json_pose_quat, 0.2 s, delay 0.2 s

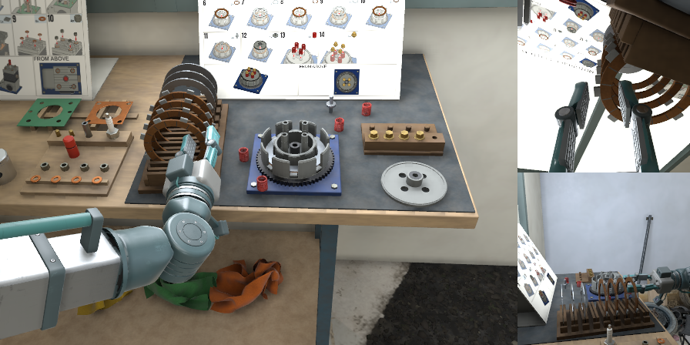R 616 -352 88, 100 6 0, -6 92 -38, 33. Base. Camera -12 -528 581, 74 10 -66, 9 -99 -5
{"arm": {"position": [0.616, -0.352, 0.088], "rotation": [0.697, -0.160, 0.690, -0.115], "gripper": 0.033}, "base": [0.000, 0.000, 0.000]}

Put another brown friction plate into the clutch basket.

{"arm": {"position": [0.620, -0.351, 0.088]}}
